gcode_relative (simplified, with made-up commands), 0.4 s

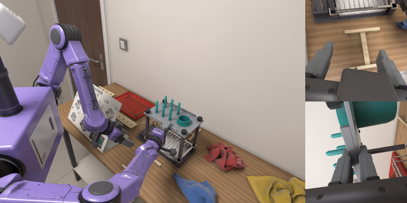R 618 134 1089, 58 81 -1, 0 -1 -100, 16. L 421 111 1043, 62 24 -75, 36 -93 1, 80. Base. Camera 426 -555 1691, 13 82 -55, 99 -13 4

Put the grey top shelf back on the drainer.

T1 G91 G1 X-1.0 Y-0.2 Z-10.0 A0.0 B0.0 C0.0 S0.0
